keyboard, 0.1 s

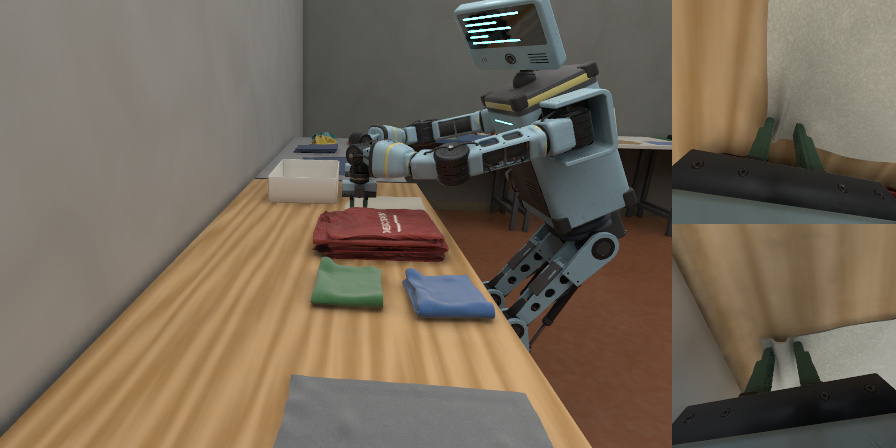R 100 425 1739, 1 100 -1, 100 -1 -2, 28. L 83 425 1420, 0 100 0, 100 0 -2, 28. Base. Camera 441, 1 30 95, 100 -2 0

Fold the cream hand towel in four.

R> x2 L> x2
